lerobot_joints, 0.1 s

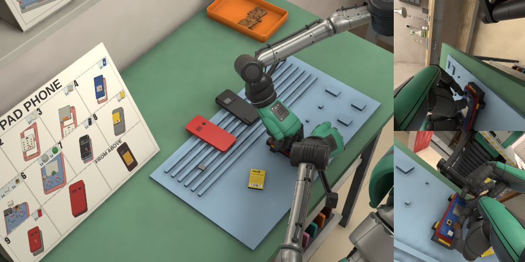R joints 86 5 -104 65 120 -93 -123, 393 26 33, 0 0 -100, -100 0 0, 1, tips 17 34 107, 19 56 108, 6 44 68, -10 40 60, -21 40 55. L joints 22 52 -51 135 56 -50 -62, 320 14 50, 53 -22 -82, 38 93 -1, 0, tips 15 -36 125, 16 -57 125, 6 -44 75, -10 -40 66, -22 -39 59. Torso joints 299. Base. Camera -29 835 1180, 41 -48 -78, -77 -64 -1
{"right_j1.pos": 85.9, "right_j2.pos": 5.2, "right_j3.pos": -103.7, "right_j4.pos": 65.2, "right_j5.pos": 120.1, "right_j6.pos": -93.1, "right_j7.pos": -122.7, "right_grip.pos": 1, "right_thumb_x.pos": 17.4, "right_thumb_y.pos": 33.6, "right_thumb_z.pos": 106.6, "right_index_x.pos": 18.8, "right_index_y.pos": 56.3, "right_index_z.pos": 108.0, "right_middle_x.pos": 6.3, "right_middle_y.pos": 43.7, "right_middle_z.pos": 68.4, "right_ring_x.pos": -9.6, "right_ring_y.pos": 40.1, "right_ring_z.pos": 60.5, "right_little_x.pos": -21.0, "right_little_y.pos": 40.0, "right_little_z.pos": 55.0, "left_j1.pos": 22.3, "left_j2.pos": 51.9, "left_j3.pos": -50.8, "left_j4.pos": 135.5, "left_j5.pos": 56.3, "left_j6.pos": -50.0, "left_j7.pos": -62.0, "left_grip.pos": 0, "left_thumb_x.pos": 15.0, "left_thumb_y.pos": -35.8, "left_thumb_z.pos": 124.5, "left_index_x.pos": 15.9, "left_index_y.pos": -56.8, "left_index_z.pos": 125.4, "left_middle_x.pos": 6.1, "left_middle_y.pos": -43.6, "left_middle_z.pos": 74.7, "left_ring_x.pos": -10.1, "left_ring_y.pos": -40.5, "left_ring_z.pos": 65.5, "left_little_x.pos": -21.7, "left_little_y.pos": -39.2, "left_little_z.pos": 59.2, "t1.pos": 299.5, "forward.pos": 0.0, "left.pos": 0.0, "turn_left.pos": 0.0}

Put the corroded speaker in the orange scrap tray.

{"right_j1.pos": 86.5, "right_j2.pos": 5.4, "right_j3.pos": -103.0, "right_j4.pos": 65.7, "right_j5.pos": 120.3, "right_j6.pos": -93.8, "right_j7.pos": -122.2, "right_grip.pos": 1, "right_thumb_x.pos": 17.7, "right_thumb_y.pos": 35.6, "right_thumb_z.pos": 105.5, "right_index_x.pos": 19.1, "right_index_y.pos": 52.8, "right_index_z.pos": 106.0, "right_middle_x.pos": 6.3, "right_middle_y.pos": 43.7, "right_middle_z.pos": 66.8, "right_ring_x.pos": -9.7, "right_ring_y.pos": 40.3, "right_ring_z.pos": 60.5, "right_little_x.pos": -20.9, "right_little_y.pos": 40.5, "right_little_z.pos": 53.9, "left_j1.pos": 22.3, "left_j2.pos": 51.6, "left_j3.pos": -51.2, "left_j4.pos": 134.7, "left_j5.pos": 56.1, "left_j6.pos": -50.3, "left_j7.pos": -62.2, "left_grip.pos": 1, "left_thumb_x.pos": 15.1, "left_thumb_y.pos": -35.9, "left_thumb_z.pos": 124.5, "left_index_x.pos": 15.0, "left_index_y.pos": -60.0, "left_index_z.pos": 126.3, "left_middle_x.pos": 6.1, "left_middle_y.pos": -44.3, "left_middle_z.pos": 74.3, "left_ring_x.pos": -10.1, "left_ring_y.pos": -40.5, "left_ring_z.pos": 65.2, "left_little_x.pos": -21.4, "left_little_y.pos": -39.2, "left_little_z.pos": 59.2, "t1.pos": 299.2, "forward.pos": -0.1, "left.pos": -0.1, "turn_left.pos": 0.0}
